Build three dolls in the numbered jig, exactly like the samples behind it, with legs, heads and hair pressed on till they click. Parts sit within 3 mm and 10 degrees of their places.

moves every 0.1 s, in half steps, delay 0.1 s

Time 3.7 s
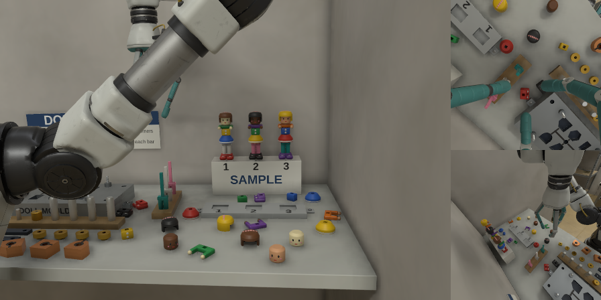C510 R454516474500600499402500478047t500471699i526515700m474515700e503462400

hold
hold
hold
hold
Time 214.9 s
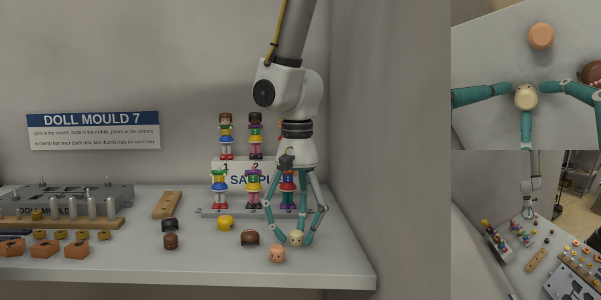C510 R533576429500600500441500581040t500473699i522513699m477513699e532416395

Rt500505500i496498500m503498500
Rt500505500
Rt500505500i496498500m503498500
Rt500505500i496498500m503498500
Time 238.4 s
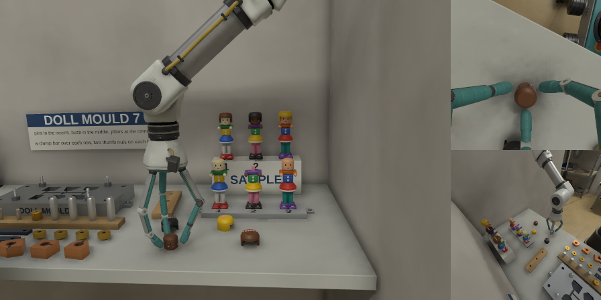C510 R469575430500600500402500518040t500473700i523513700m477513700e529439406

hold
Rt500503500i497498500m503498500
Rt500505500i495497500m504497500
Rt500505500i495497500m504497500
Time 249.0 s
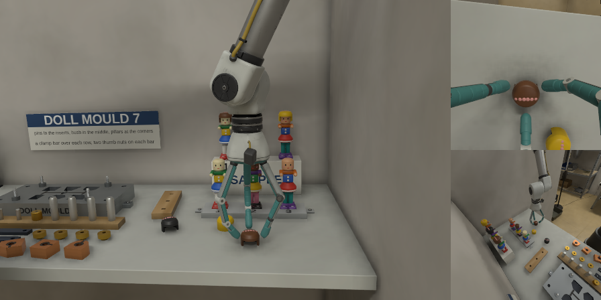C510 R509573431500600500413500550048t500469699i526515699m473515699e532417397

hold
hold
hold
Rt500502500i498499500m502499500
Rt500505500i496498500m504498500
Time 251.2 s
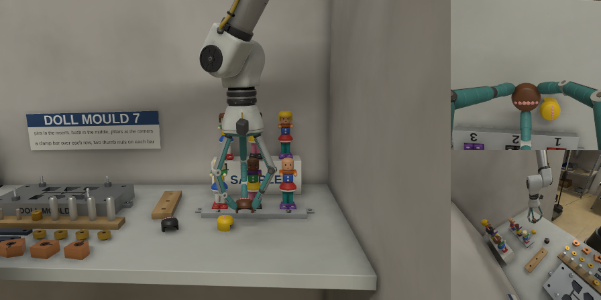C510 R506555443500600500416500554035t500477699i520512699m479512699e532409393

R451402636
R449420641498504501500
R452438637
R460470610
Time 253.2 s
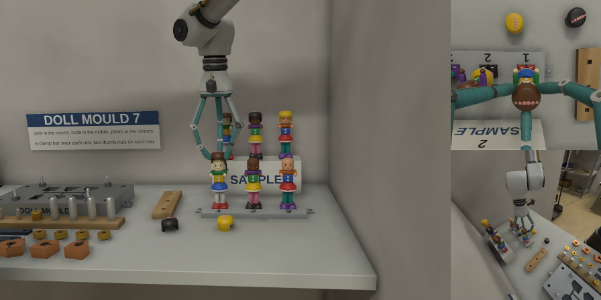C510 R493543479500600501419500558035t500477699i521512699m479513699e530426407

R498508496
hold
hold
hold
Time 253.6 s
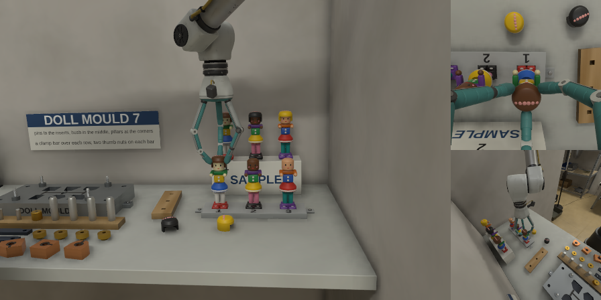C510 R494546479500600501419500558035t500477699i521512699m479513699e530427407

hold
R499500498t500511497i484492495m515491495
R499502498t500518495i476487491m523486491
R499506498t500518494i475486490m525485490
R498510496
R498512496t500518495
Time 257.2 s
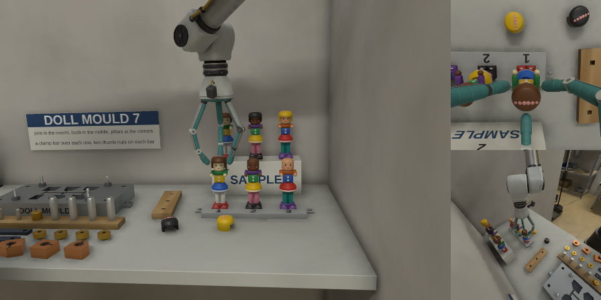C510 R494546479500600501419500558049t500469700i526515699m473516700e530427407

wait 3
R495472496500494500500
R490448489500484500500
R466434468500464500500
R439444443499448498500m501500500
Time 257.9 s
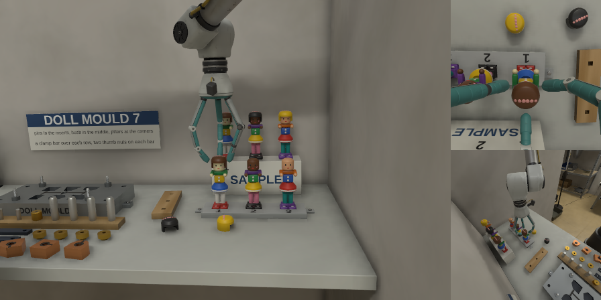C510 R493543479500600501417500555050t500469699i527515699m473516700e530426406

R415490422497438499500t500504500i494497499m506496499
R406540413497440499500t500501500i500499500m501500500
R406586413498458501500i501500500
R411608420500476500500
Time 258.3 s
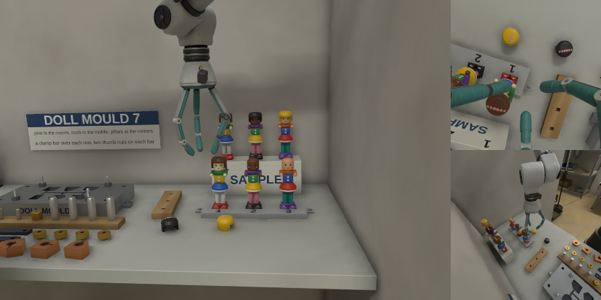C510 R482539468501600500404501527043t500471699i524514699m476514699e531423404

R423618429
R435616439m499500500
R452600455
R471578470
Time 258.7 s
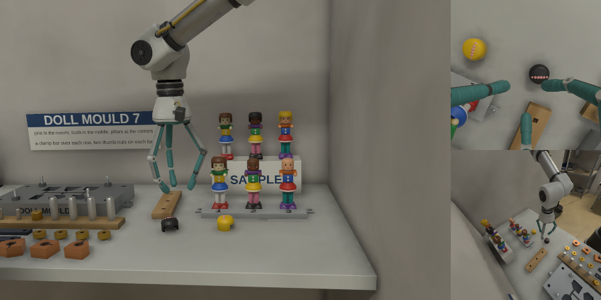C510 R468558457501600500401501516048t500470699i526515699m474515700e529436410

R485546483
hold
hold
hold
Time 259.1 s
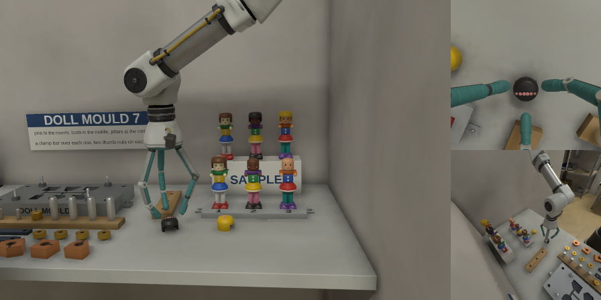C510 R465568453501600500401501516048t500470699i526515699m474515700e527444412

R499498498
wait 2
R501508497
R502518499499498503500e498500505
R501526497
R500526500
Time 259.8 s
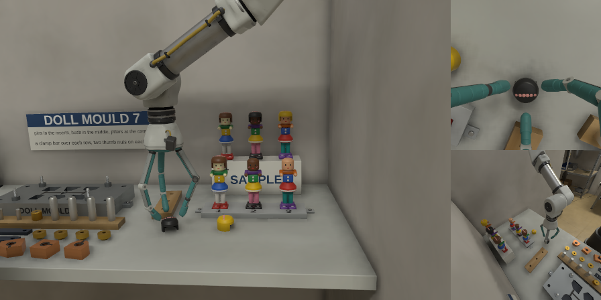C510 R465571453500600500401500516048t500470699i526515699m474515700e527444412

R498522496500500500500
R499516498
hold
hold
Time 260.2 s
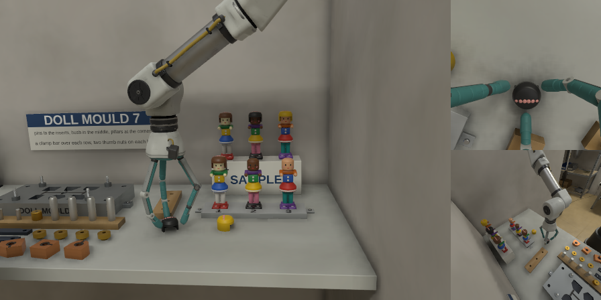C510 R465574453500600500401500516048t500470699i526515699m474515700e526447413

R499500498
Rt500502500i498499500m503499500
Rt500504500i496498500m504497500
Rt500504500m504497500
Rt500504500i496498500m504497500
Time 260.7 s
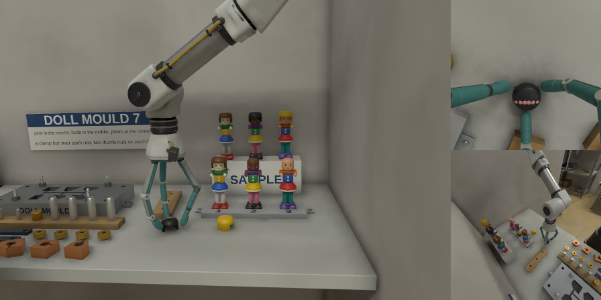C510 R465575453500600500401500516041t500473699i524513699m477513700e526447413

Rt500504500i496498500m505498500
Rt500504500m505498500
Rt500501500i498499500m503499499
Rt500504499i492496498m507495498
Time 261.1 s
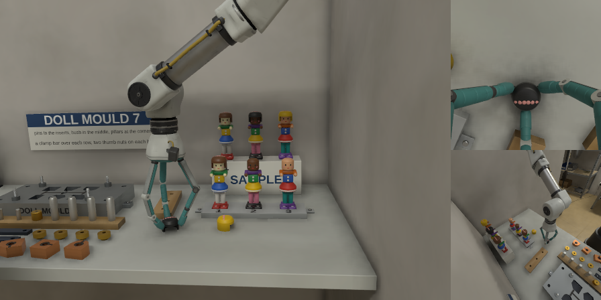C510 R465575453500600500401500516036t500476699i522512700m479512700e526447413

Rt500506498i490495497m509494497
Ri491495497m509495497
R496498497
hold
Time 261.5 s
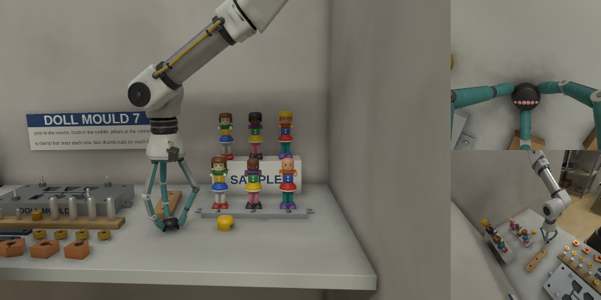C510 R465575453500600500401500516035t500476699i521512699m480511700e526447413

hold
hold
R499474498500502500500
R502444499500506500500
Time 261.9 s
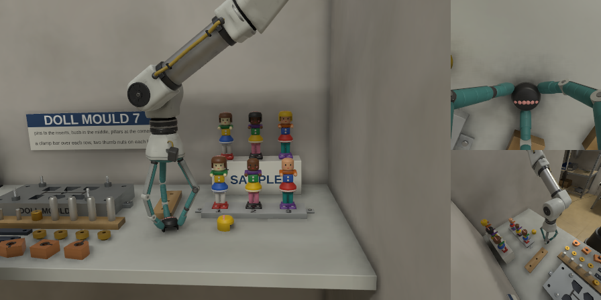C510 R465574453500600500401500516035t500476699i521512699m480511699e526447413

R511404503500516500500
R523378510500526500500
R548366523500540500500
R572370535500548500500
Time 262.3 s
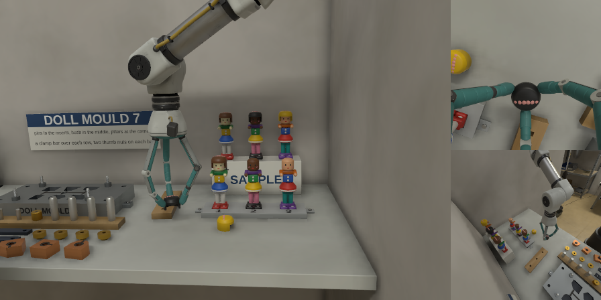C510 R468560454499600500403500526035t500476699i521512699m480511699e528438410

R598388546500550500500
R617408557500546500500
R631432563500534500500
R639452568500520500500
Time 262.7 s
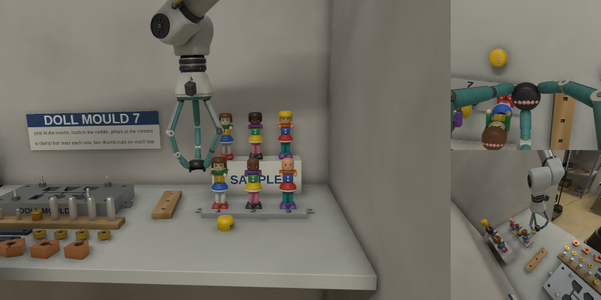C510 R484542462499600500414500551035t500476699i521512699m480511699e531420402

R636472567
R630488564499504498500
R604502550
R575508536
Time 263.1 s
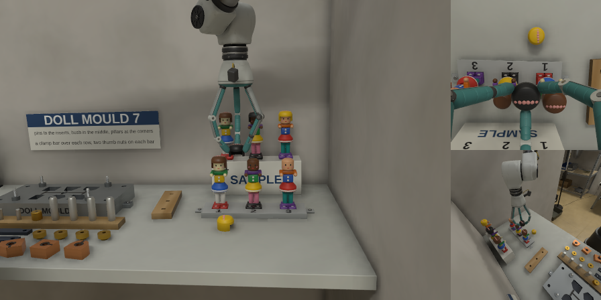C510 R509538475499600499418500557035t500476699i521512699m480511699e531416400

R541508519
hold
hold
hold
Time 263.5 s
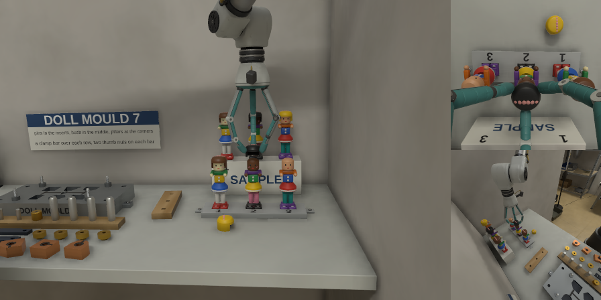C510 R515539478499600499418500557035t500476699i521512699m480511699e531417401

hold
R495502496502500499500
R495506496503500501500
R495512496
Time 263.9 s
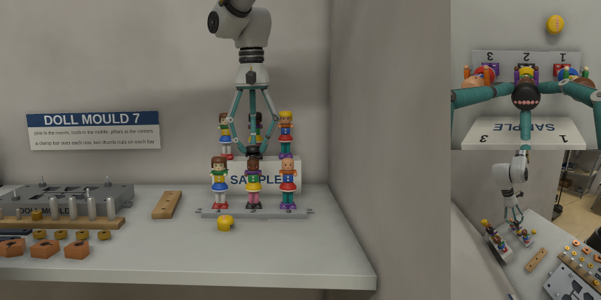C510 R515539478500600500418500557035t500476699i521512699m480511699e531417401

R496514497
R497518499
R497520499
R499520498
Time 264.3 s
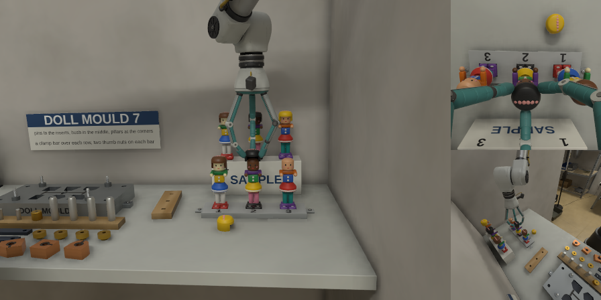C510 R514542478499600500418499557035t500476699i521512699m480511699e531418401

R498518496
R498512496
hold
hold
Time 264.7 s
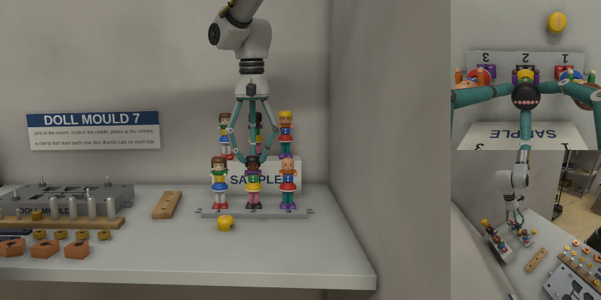C510 R515546478499600501418499557035t500476699i521512699m480511699e531420402

hold
R498500496t500510497i485492495m514492495
R498502496t500517495i477487492m523487492
R498506496t500518495i476487491m524486491
R496508497
R496512497t500517495
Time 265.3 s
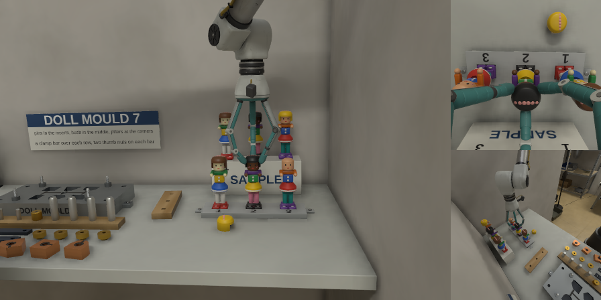C510 R515546478499600501418499557033t500477698i520512699m480511699e531420403

R497516499
R498518496
R498518496
hold
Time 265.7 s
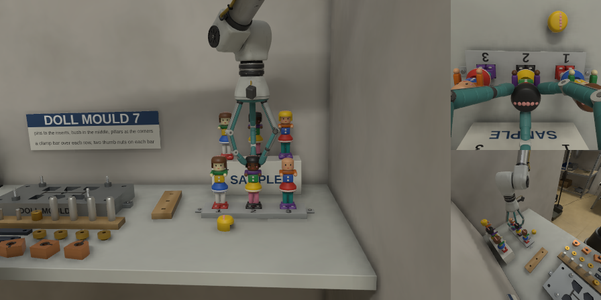C510 R515547478500600501418499557033t500477698i520511698m480511699e531421403

hold
R496512497
R496506497
R496500497
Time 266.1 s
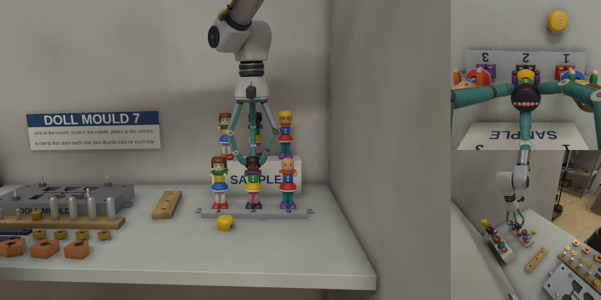C510 R515547478500600501418499557033t500477698i520511698m480511699e531421403

R498494496
R498492496
R496492497
R496492497
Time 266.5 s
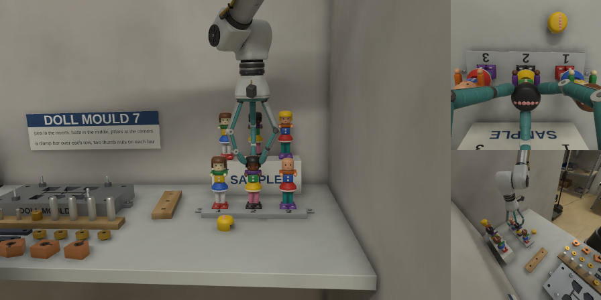C510 R515546478499600501418499557033t500477698i520512699m480511699e531420403

hold
hold
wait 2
R499494498
R499492498
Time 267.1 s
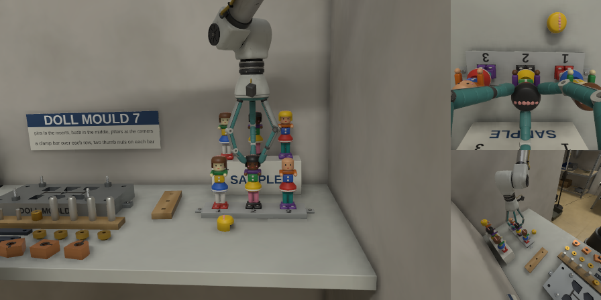C510 R514546478499600501418499557033t500477698i520512699m480511699e531420402

hold
R496494497
Ri477486492m525487491
hold
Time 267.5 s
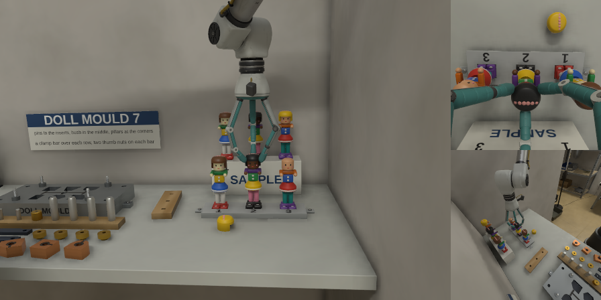C510 R514545478499600501418499557033t500477698i520512699m480511699e531420402

hold
R498496496
hold
R498500496
R498504496t500513496i481490493m518489493
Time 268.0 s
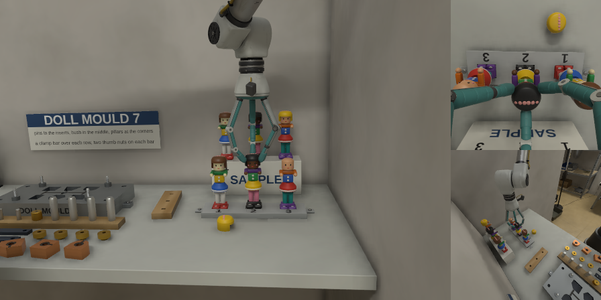C510 R514545478499600501418499557033t500477698i521511699m481511699e531420402

Rt500504499i494497498m506496498
Rt500499500i501500500m500501500
Rt500499500i501500500m499501500
Rt500498500i501501500m499501500
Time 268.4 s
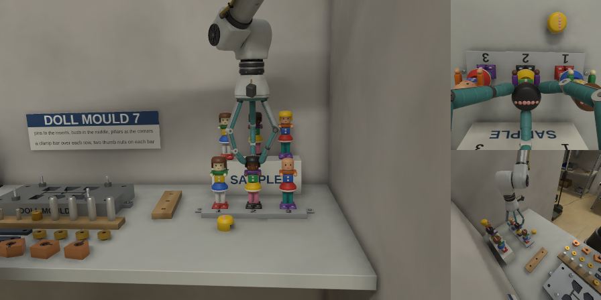C510 R514546478499600501418499557037t500476698i522512699m479512699e531420402

Rt500498500i502501500m498501500
Rt500495500i505503500m494503500
Rt500495501
hold
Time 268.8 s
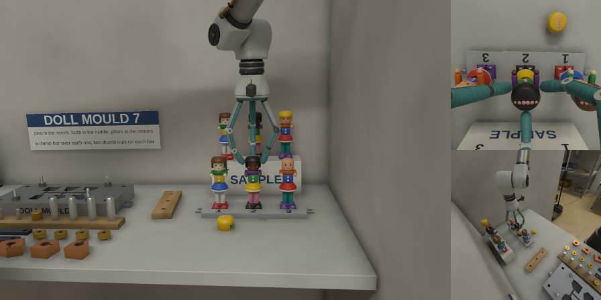C510 R514546477499600501418499557047t500471699i527515699m474515699e531420402

Rt500498501
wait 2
R495474496t500501500i499500500m501499500
R492452488e503482480
R475432465
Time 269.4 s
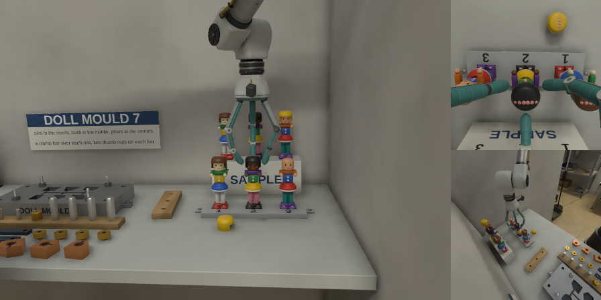C510 R514544477499600501418499557050t500469700i527516699m473515699e531418401

R454436436500502500500
R436478411500516500500
R427528398500532500500
R430580403498550501500
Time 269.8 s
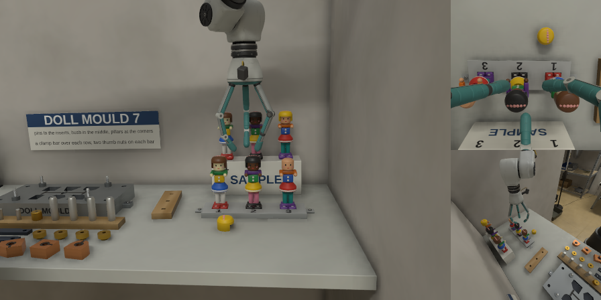C510 R509536470500600501419499559049t500469700i527516699m474515699e532412395

R439610417498560501500
R455626438498556501500
R472628458498546501500
R485608479500530500500
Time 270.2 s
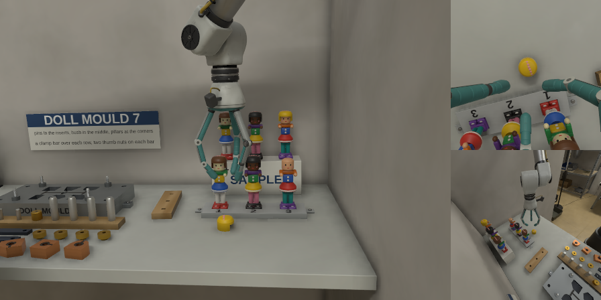C510 R499552455500600500440500580049t500469700i527516699m474515699e532415398

R493582490
R495548496
hold
hold
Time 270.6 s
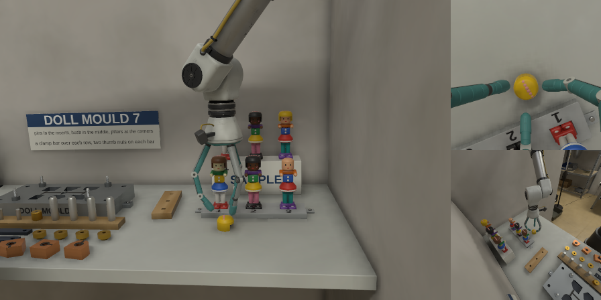C510 R497568453500600500451500587049t500469700i527516699m474515699e531425403

hold
hold
R498506496500498500500
R498516496
R498526496
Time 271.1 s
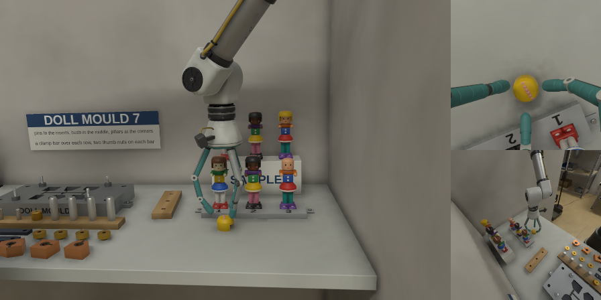C510 R497569453500600500451500587049t500469700i527516699m474515699e531427404

R497528499
R499522498
R497514499
R498508496
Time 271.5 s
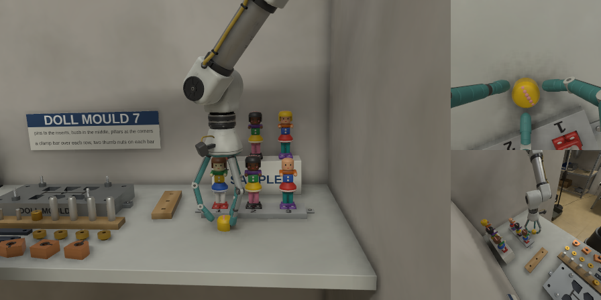C510 R497574453500600500451500587049t500469700i527516699m474515699e530430405

hold
hold
Rt500503500i498499500m503499500
Rt500505500i496498500m504498500
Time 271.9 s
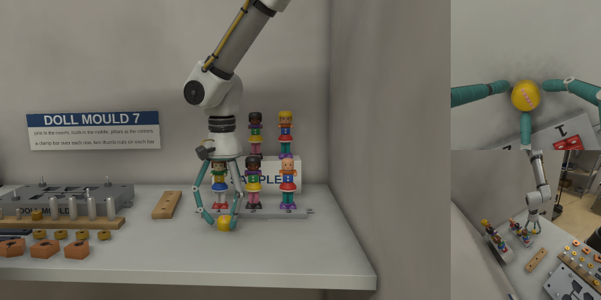C510 R497575452500600500451500587047t500470700i526515699m474515699e530430406

Rt500505500i496498500m504498500
Rt500505500i496498500m504497500
Rt500505500i496498500m504498500
Rt500506500i496497500m504497500
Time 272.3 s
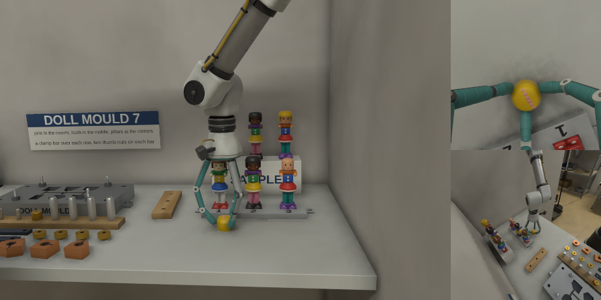C510 R497575452500600500451500587036t500477700i522513700m479513700e530430406

Rt500502499i498498499m503498499
Rt500506498i493495498m508495497
Rt500507497i491494497m510494496
Ri491495497m509494497
hold
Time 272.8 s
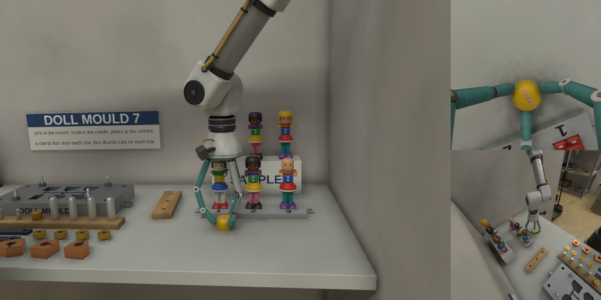C510 R497575452500600500451500587034t500477699i521512699m480512699e530430406

Rm508494498
Rt500506499i493496498m507495498
Rt500505500i495497499m506496499
Rt500505499
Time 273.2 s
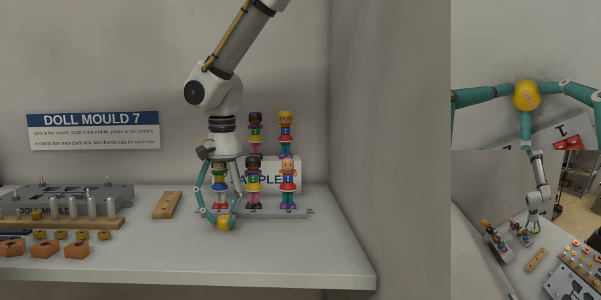C510 R497575452500600500451500587035t500477699i521512699m479512699e530430406

R500484500500506500500
R503462501500514500500m506496498
R515430508500534500500
R532400518500556500500
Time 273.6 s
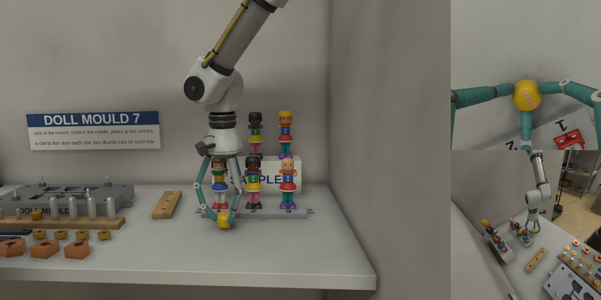C510 R497572453500600500455500589035t500477699i521513699m479512700e531429405

R551382530500578500500
R567376538500592500500e504432451
R577380544500600500500
R583388547500604500500
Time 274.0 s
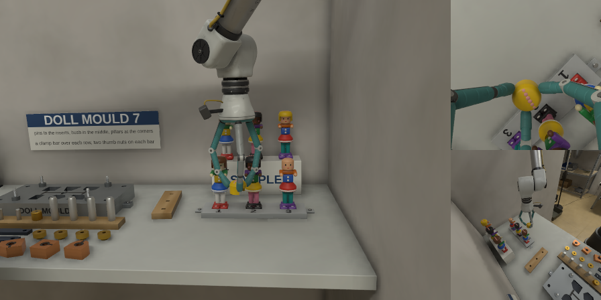C510 R506553458500600500497500600035t500477699i521513699m479512700e532417398

R589398551500604500500
R593410553500604500500i493497498m507496498
R596432556500602500500i492496498m508495498
R599458557500602500500
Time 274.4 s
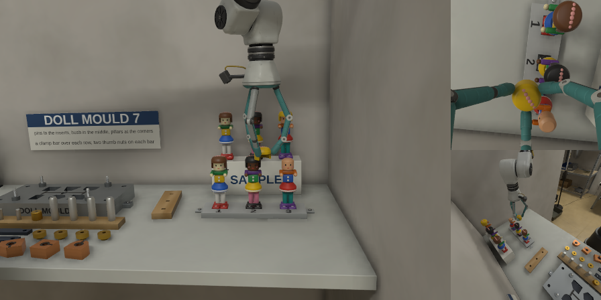C510 R524535468500600500561500579035t500477699i521513699m479512700e532410392

R584494549500590500500t500506499
R557526532500570500500m508494497
R526538516500544500500i492495497m509494497
Rt500506498
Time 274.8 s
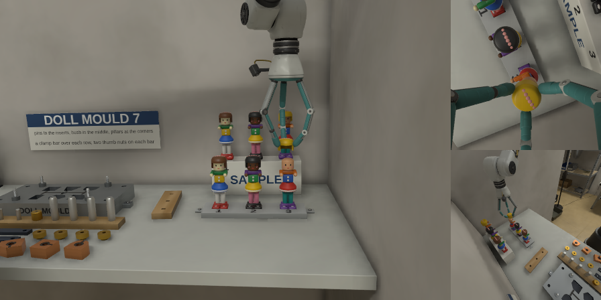C510 R535537475499600500590501545035t500477700i521513699m479512699e532415396

R502510499m509495497
Rt500507498
R498498496501500497500
Rt500504499i494497499m506496498
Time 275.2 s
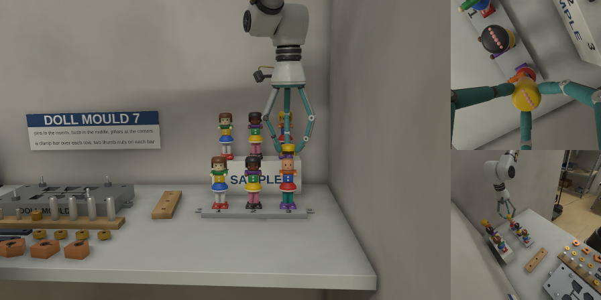C510 R536539475499600500591501542035t500477699i521513699m480512699e532416397

hold
hold
R495502496
R494508496
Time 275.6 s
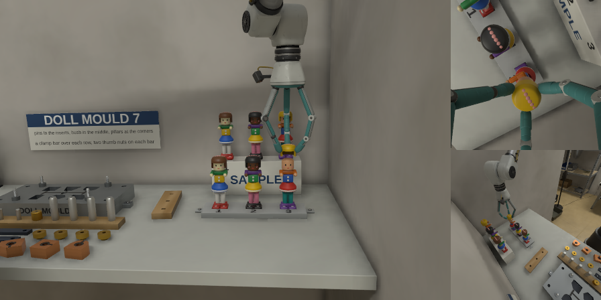C510 R536539475500600500591500542035t500477699i521513699m479512699e532415397

R494512496
R496514497
R498518496
R498522496
